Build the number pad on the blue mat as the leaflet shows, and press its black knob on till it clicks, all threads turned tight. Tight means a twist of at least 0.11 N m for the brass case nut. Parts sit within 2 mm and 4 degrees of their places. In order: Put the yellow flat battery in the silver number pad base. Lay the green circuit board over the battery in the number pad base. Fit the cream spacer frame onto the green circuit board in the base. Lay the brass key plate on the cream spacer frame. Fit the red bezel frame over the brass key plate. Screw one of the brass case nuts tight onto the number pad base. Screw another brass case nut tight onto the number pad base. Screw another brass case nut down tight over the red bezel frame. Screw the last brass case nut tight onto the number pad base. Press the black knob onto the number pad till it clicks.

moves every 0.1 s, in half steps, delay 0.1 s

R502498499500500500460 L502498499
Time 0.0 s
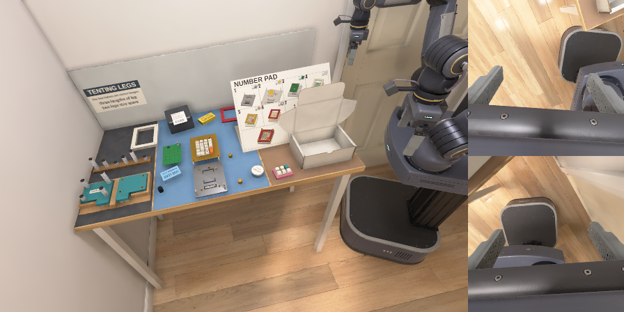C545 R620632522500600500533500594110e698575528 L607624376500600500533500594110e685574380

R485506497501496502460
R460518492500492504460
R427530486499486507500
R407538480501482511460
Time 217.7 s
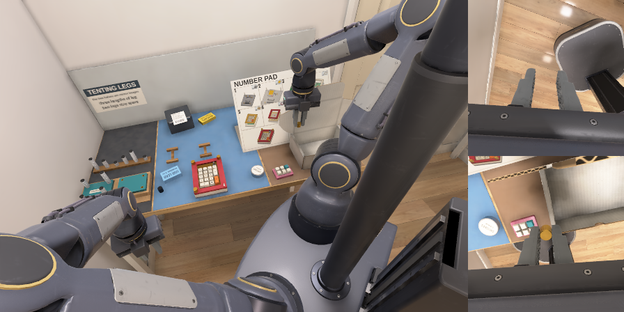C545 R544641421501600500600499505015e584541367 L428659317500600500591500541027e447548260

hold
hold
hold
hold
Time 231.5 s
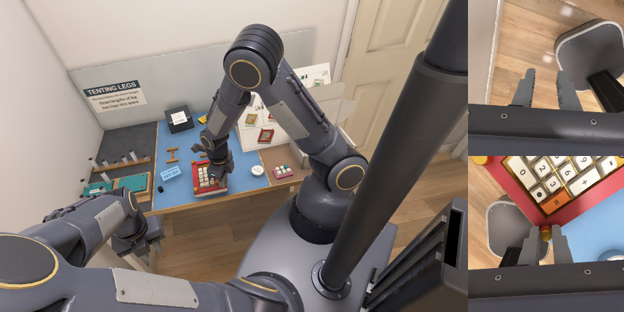C545 R473675386499600500545500589015e504550359 L429658317500600500591500541027e448548260

R504500499499622499500
R503500497500622500500e474524441
R503500497500622500500
R503500497500622500500
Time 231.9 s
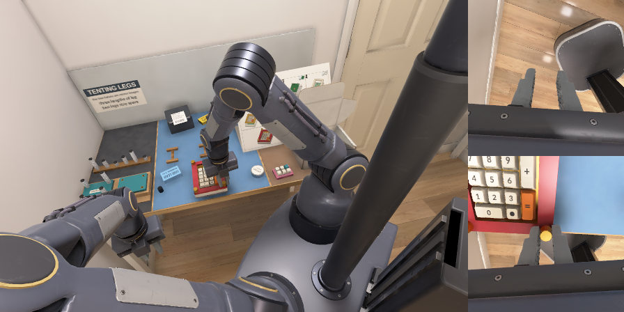C545 R473675386499600500598501522015e499553348 L429659317500600500591500541027e448548260

R503500497500620500500
R503500497500616500500e474536447
R501500499500572500500
R501500499500532500500
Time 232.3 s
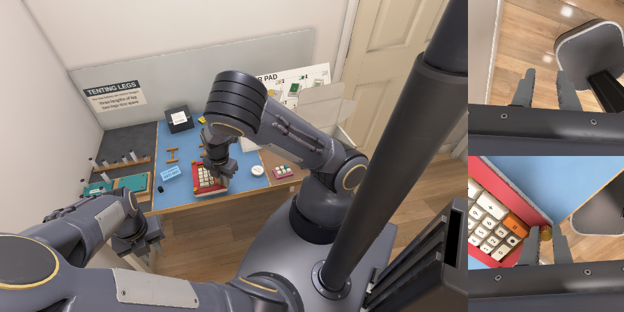C545 R473675386500600501583501444015e495559337 L429658317500600500591500541027e448548260

hold
hold
R501500499500546500500
R501500499500586500510
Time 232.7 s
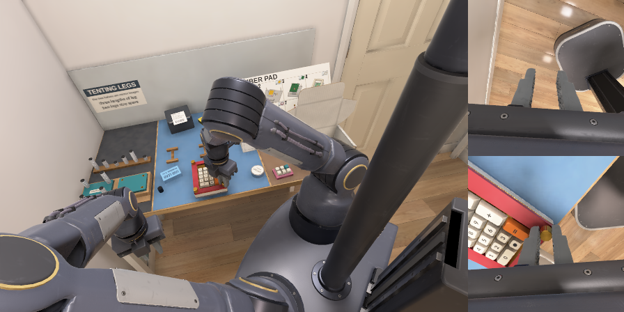C545 R473675386500600501578501438015e494560335 L429658317500600500591500541027e448549260

R501500499500574500509
hold
hold
R504498502500492500500e497502500
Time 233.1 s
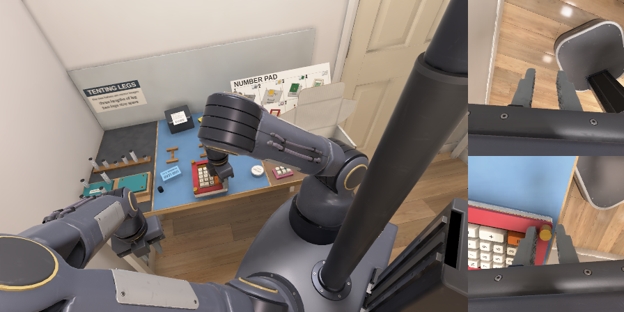C545 R473676386500600501547501412024e492564331 L429659317500600500591500541027e448549260

R504498502500452500500e504490516
R503500500500408500500
R503500500500382500500
R503498500500376500500
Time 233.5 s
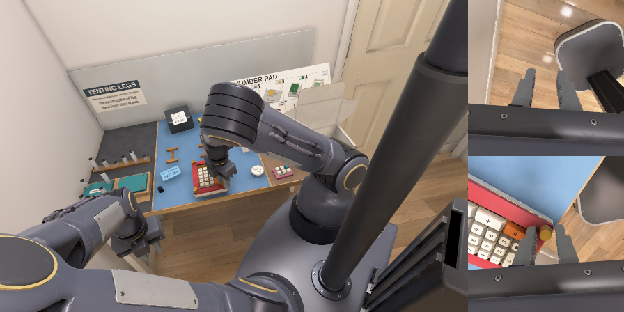C545 R473676386500600501572500430024e493562333 L429659317500600500591500541027e448548260

R503498500500376500500e522470551
R503498500500374500500
R503498500499376499500
R503498500499376499500
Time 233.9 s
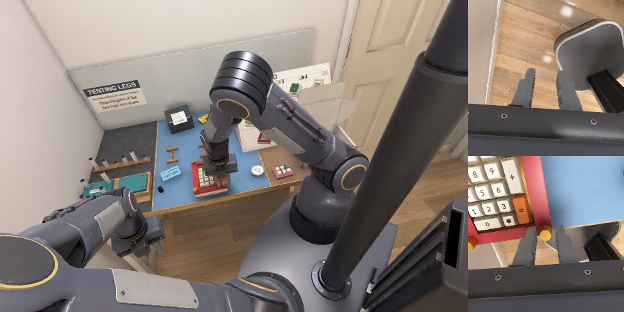C545 R473676386500600500597500522024e498555344 L429659317500600500591500541027e448548260

R501500501500378500500
R501500499500380500500e520486550
R501498499500378500500
R503498500500380500500
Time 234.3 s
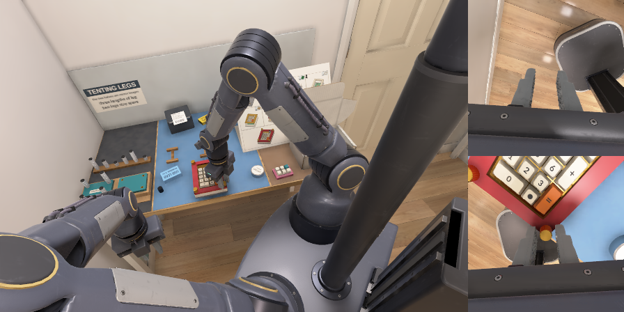C545 R473676386500600500546500589024e503551356 L429658317500600500591500541027e448548260

R503498500499378501500e520494547
R503498500500380500500
R503498500500376500500
R503498500500378500500
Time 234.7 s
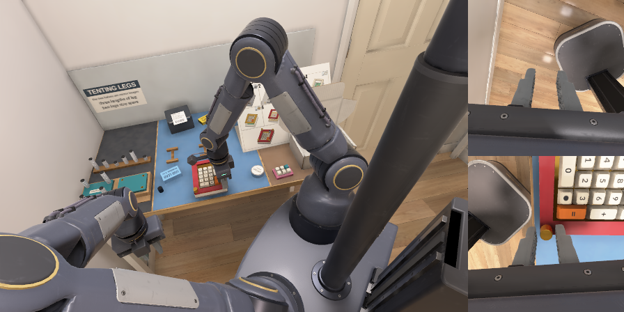C545 R473675386500600500462500592024e507549366 L429659317500600500591500541027e448549260

R503500500500378500500
R501500499500378500500
R501500499500376500500e516506543
R503498500500380500500
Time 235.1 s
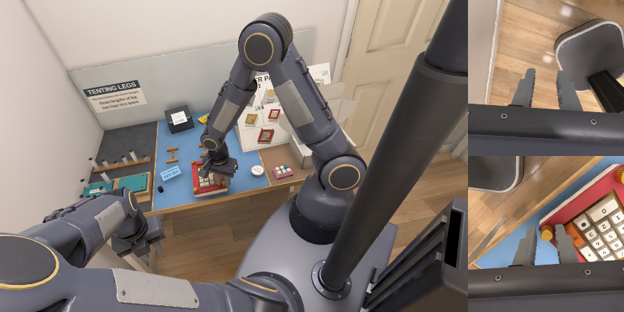C545 R473676386501600500405501530024e511549376 L429658317500600500591500541027e448548260

R503498500500378500500
R503498500500378500500
R500498500500378500500e515510539
R501498499499376501500
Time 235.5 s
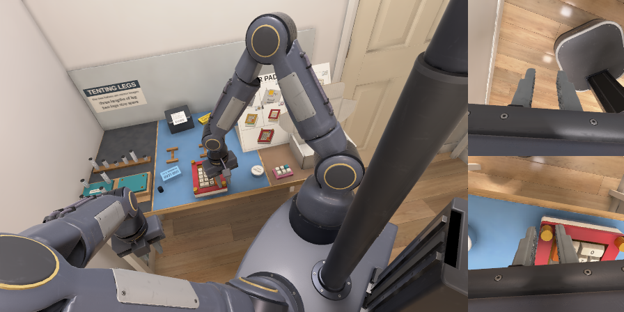C545 R473675386501600500415501447024e515551384 L429658317500600500591500541027e448549260

R501500499499378501500
R503500500500386500484
R503500500500424500500
hold
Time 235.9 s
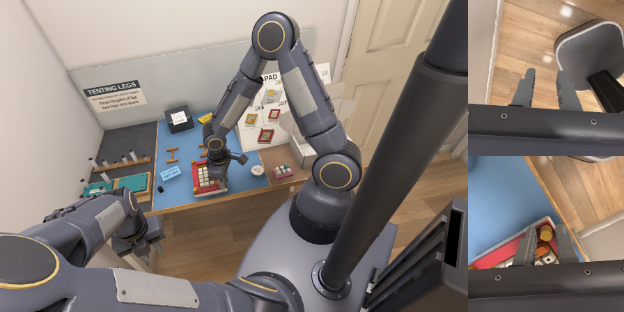C545 R473675386500600500473500404024e519553392 L429658317500600500591500541027e448548260

hold
hold
hold
R500498500500508500500
R501498499500548500500
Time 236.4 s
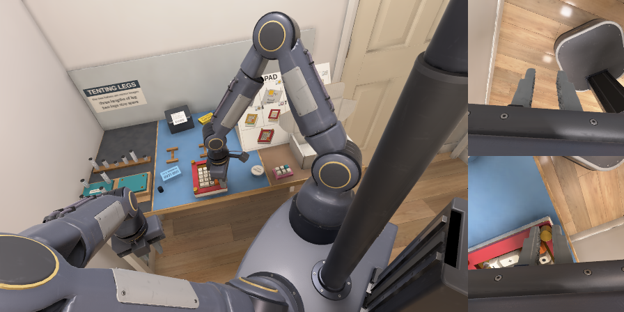C545 R473675386500600500486500401015e519554394 L429658317500600500591500541027e448548260

R501498499500592500500
R501498499500616500500
R503498500500622500500
R503498500500624500500
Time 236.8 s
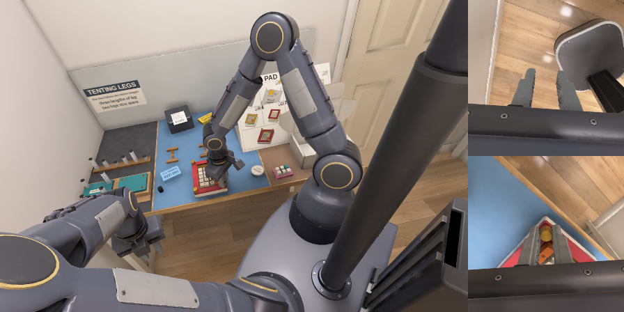C545 R473675386500600500438500422015e517552390 L429658317500600500591500541027e448549260

R503498500501624499500e478488454
R503498500501622499500
R503498500501622499500
R503498500500622500500
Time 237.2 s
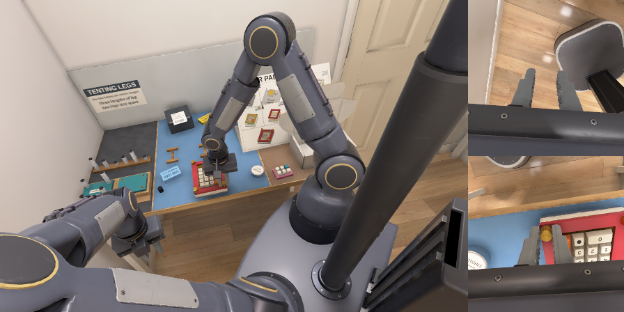C545 R473675386500600500400500498015e514550381 L429658317500600500591500541027e448548260

R503498500500624500500e478496451
R503498500500622500500
R503498500501622499500
R503500500500624497500
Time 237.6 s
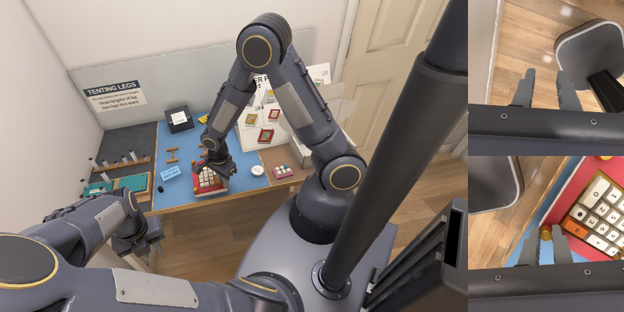C545 R473675386499600499433500575015e510549372 L429659317500600500591500541027e448548260

R504500499499620499500
R504500499500624500500
R504498499500622500500e476508446
R504500499500622500500
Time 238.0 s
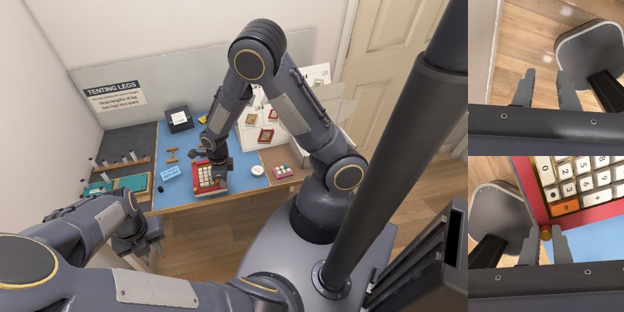C545 R473675386500600500515500599015e506549363 L429658317500600500591500541027e448548260

R504500499500622500500
R504500499500624500500
R504500499499622499500
R504500499499622499500e473526440
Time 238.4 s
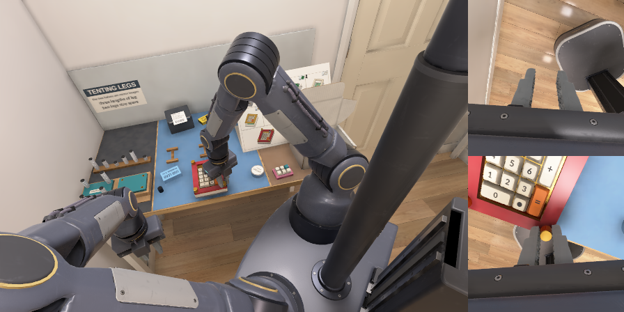C545 R473675386499600500585501553015e501551352 L429659317500600500591500541027e448548260

R503500497500624500500
R503500497500624500500
R503500497500620500500
R503500497500624500500
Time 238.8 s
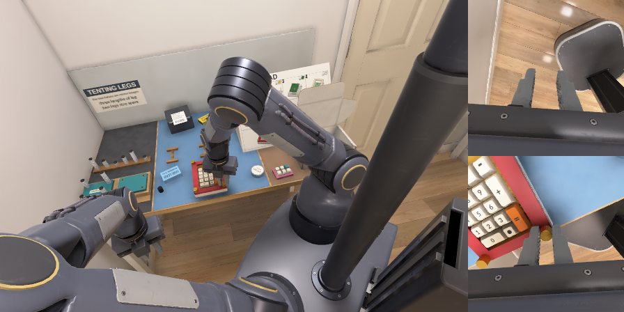C545 R473676386499600500595501470015e496557341 L429658317500600500591500541027e448549260

R501498499500616500510e476538449
R501498499500576500509
R503498500500530500500
hold
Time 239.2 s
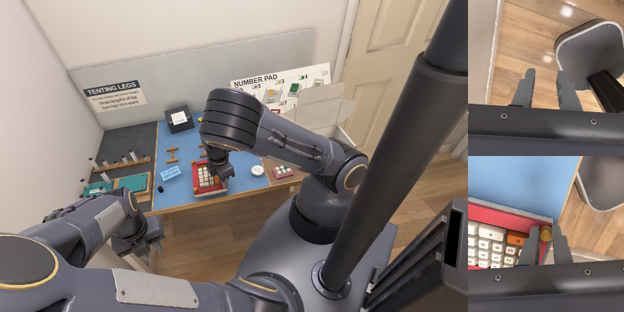C545 R473676386500600501549501413016e492563331 L429658317500600500591500541027e448548260

R503500500500492500500
R503500500500450500500
R503500500500404500500
R504500502500378500500e520468550
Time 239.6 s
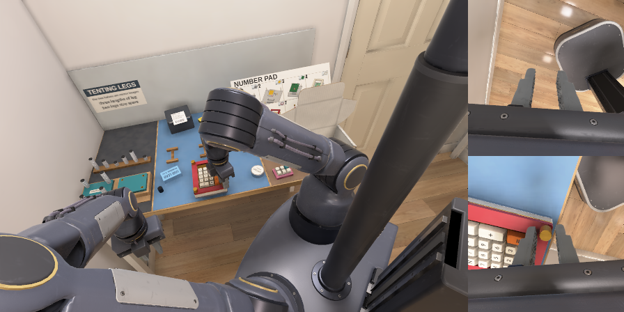C545 R473675386500600500558500418024e493562333 L429659317500600500591500541027e448548260

R501498501500372500500
R503498500500374500500
R501498499500374500500
R503498500500376500500
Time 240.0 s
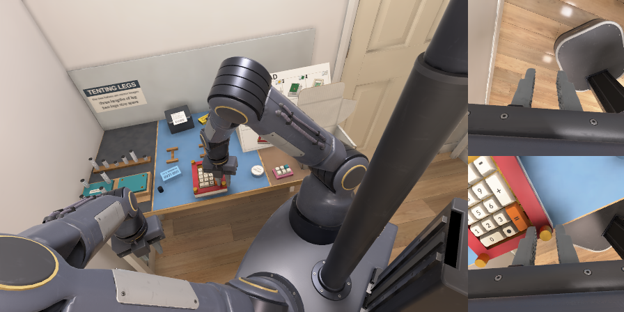C545 R473675386500600500600500492024e498555344 L429659317500600500591500541027e448549260

R501498501500374500500e520482553
R501498501500372500500
R501500499500372500500
R501498499500374500500
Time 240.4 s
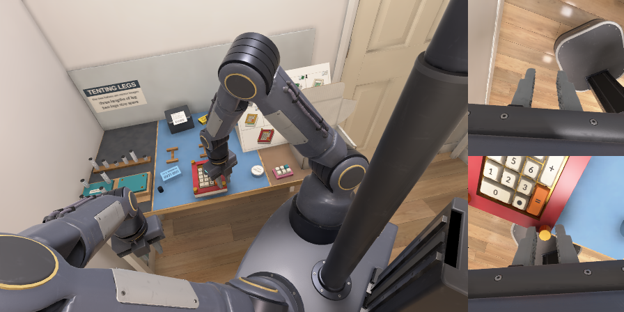C545 R473675386500600500569500573024e502551355 L429658317500600500591500541027e448548260

R503498500500374500500
R503498500500376500500
R503500500500374500500e519498546
R503500500500376500500
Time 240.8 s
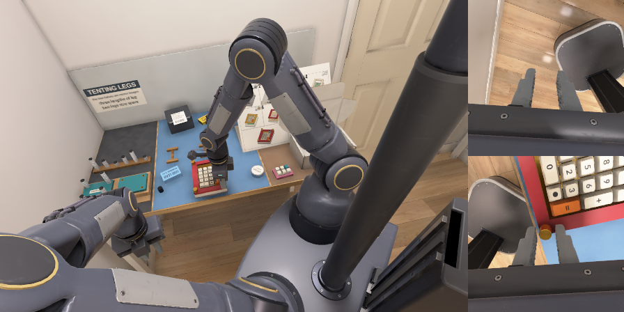C545 R473675386500600500486500599024e507549366 L429659317500600500591500541027e448548260

R503500500500374500500
R501498499500376500500
R501498499500372500500e517504544
R503498500500372500500
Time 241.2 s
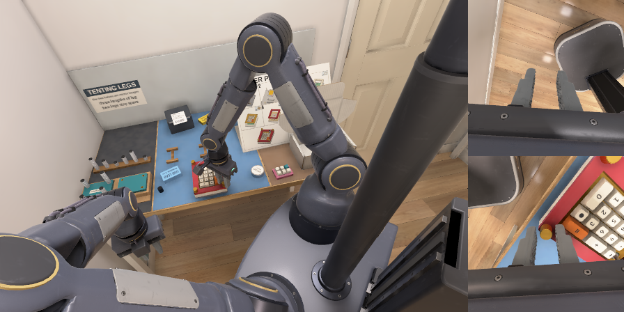C545 R473676386500600500415500552024e511549375 L429658317500600500591500541027e448549260

R503498500500384500500
R503500500500422500500
hold
hold
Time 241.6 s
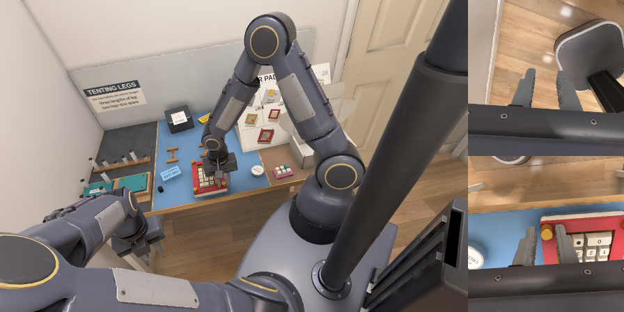C545 R473675386501600500402501481024e515550383 L429658317500600500591500541027e448548260

R501498499
R501498499500492500500
R501498499500450500500
R503498500500406500500e511508529
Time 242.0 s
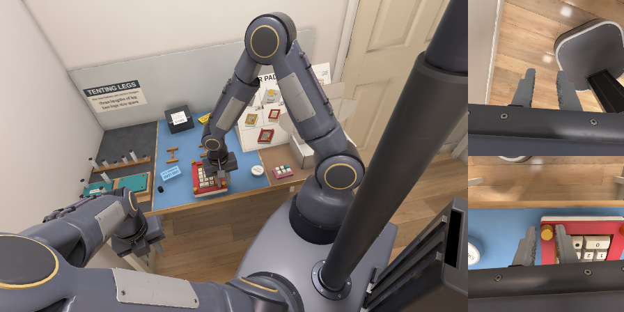C545 R473675386501600500405501470024e515550384 L429658317500600500591500541027e448548260

R503500500499382501500
R503500500499384501484
R503500500500424500500
R500498500500468500500
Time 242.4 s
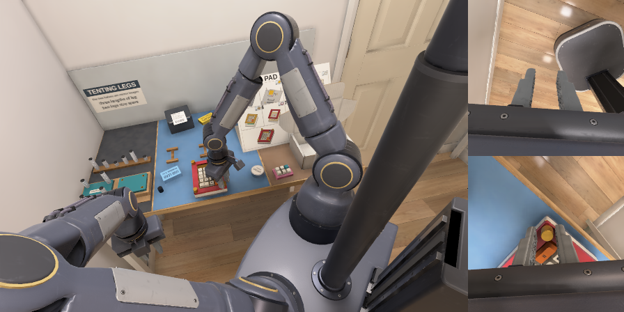C545 R473675386500600500453500412024e518552391 L429658317500600500591500541027e448548260

hold
hold
hold
R503500500500510500500
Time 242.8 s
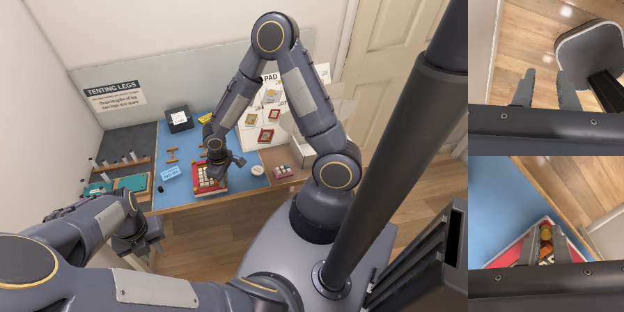C545 R473675386500600500458500409015e518553392 L429658317500600500591500541027e448548260

R503500500500550500500
R503500500500596500500e484488463
R503500500500622500500
R503500500501626499500
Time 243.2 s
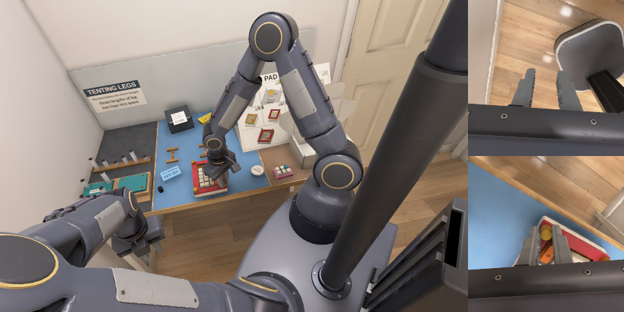C545 R473675386500600500423500436015e517552389 L429659317500600500591500541027e448548260

R503500500501624499500
R503500500501626499500
R503500500500626500500
R503500500500628500500e477496450
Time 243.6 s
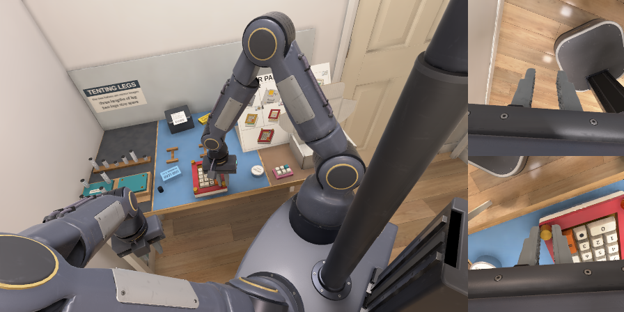C545 R473675386500600500402500519015e513550380 L429658317500600500591500541027e448548260

R503500500500628500500
R503500500501624499500
R503500500500628497500
R503500500500626500500
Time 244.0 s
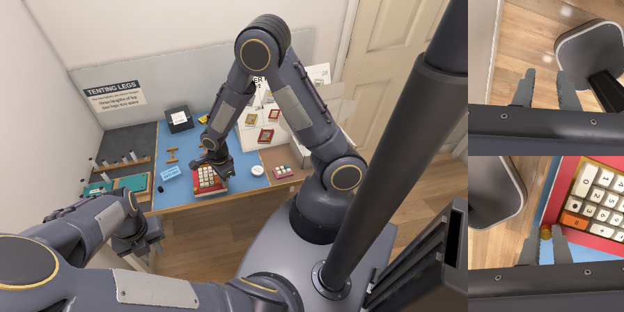C545 R473675386500600500454500589015e509549371 L429658317500600500591500541027e448549260

R503500500500624500500
R503500500500626500500e473508446
R503500500500628500500
R503500500500624500500
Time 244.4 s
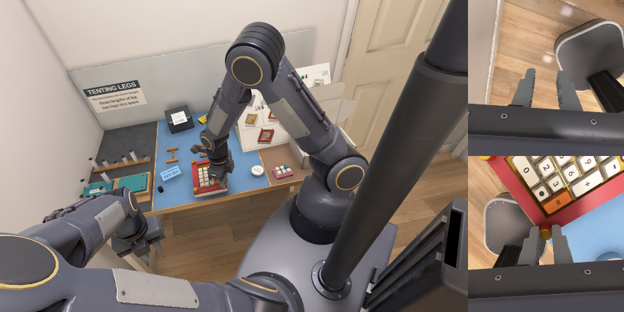C545 R473675386499600500540501592015e505549361 L429658317500600500591500541027e448548260

R503500500500626500500
R503500500500628500500
R503500500500624500500e472526439
R503500500500624500500
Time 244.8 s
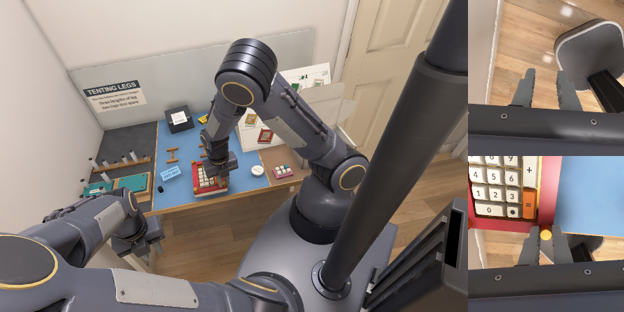C545 R473675386499600500597501526015e500552350 L429659317500600500591500541027e448548260

R503500500500626500500
R503500500499626499500
R503500500499628499500
R503500500501616499510e476540449
